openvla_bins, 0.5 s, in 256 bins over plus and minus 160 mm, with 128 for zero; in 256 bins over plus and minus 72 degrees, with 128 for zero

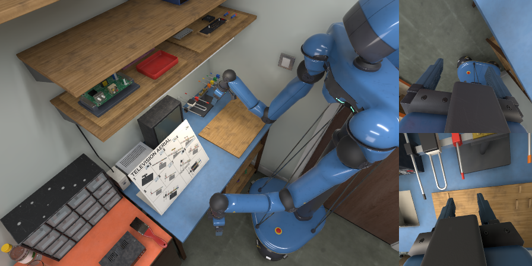R 103 -203 1466, -26 47 84, 56 -64 53, 50. L 86 417 1102, 4 63 77, -4 -77 63, 94. Base. Camera 1196, -4 -63 -77

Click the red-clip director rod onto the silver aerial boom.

167 148 109 129 124 130 135 128 128 128 128 128 128 255 128 128 128
